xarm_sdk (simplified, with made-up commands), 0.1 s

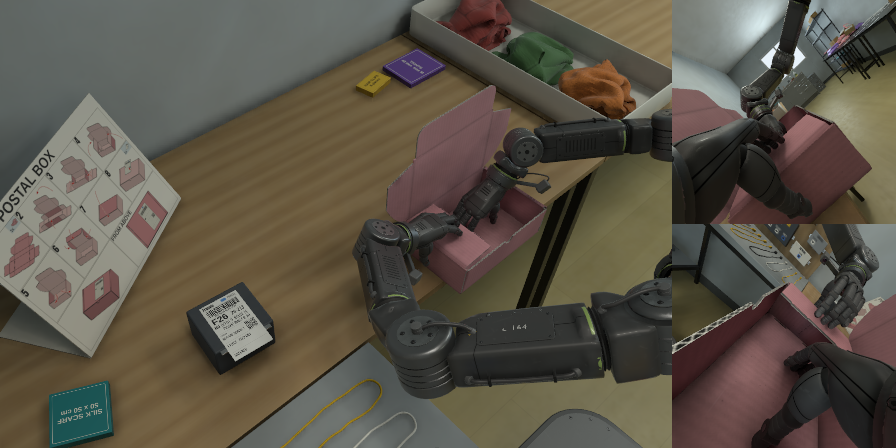R 508 -19 13, 1 2 -100, 6 100 2, 81, tips 13 -11 103, 18 88 105, 3 90 105, -10 90 102, -23 87 86. L 496 115 71, -2 -44 -90, 5 90 -44, 76, tips 12 3 104, 17 -85 105, 3 -86 105, -10 -85 102, -23 -85 87. Base. Camera -7 832 1076, 50 -44 -74, -65 -76 1
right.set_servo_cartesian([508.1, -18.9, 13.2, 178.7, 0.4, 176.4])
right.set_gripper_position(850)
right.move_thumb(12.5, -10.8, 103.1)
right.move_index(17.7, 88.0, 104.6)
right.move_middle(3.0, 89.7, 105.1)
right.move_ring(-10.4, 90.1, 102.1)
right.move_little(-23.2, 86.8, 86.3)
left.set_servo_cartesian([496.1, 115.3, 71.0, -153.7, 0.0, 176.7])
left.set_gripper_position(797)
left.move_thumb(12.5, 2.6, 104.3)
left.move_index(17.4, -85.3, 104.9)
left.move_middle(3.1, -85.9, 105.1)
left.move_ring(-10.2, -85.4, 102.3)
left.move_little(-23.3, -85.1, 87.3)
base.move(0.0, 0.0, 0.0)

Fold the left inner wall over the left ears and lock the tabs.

right.set_servo_cartesian([507.1, -21.3, 6.5, 180.2, -0.1, 176.6])
right.set_gripper_position(760)
right.move_thumb(12.6, -11.1, 103.3)
right.move_index(17.7, 88.8, 104.7)
right.move_middle(3.4, 80.9, 107.0)
right.move_ring(-10.4, 90.1, 101.8)
right.move_little(-23.5, 87.6, 85.8)
left.set_servo_cartesian([497.2, 105.7, 70.0, -154.8, -0.1, 176.2])
left.set_gripper_position(692)
left.move_thumb(12.5, -3.2, 104.3)
left.move_index(17.4, -78.9, 104.9)
left.move_middle(3.1, -81.2, 105.1)
left.move_ring(-10.2, -81.5, 102.3)
left.move_little(-23.3, -82.1, 89.3)
base.move(-0.1, 0.0, 0.0)
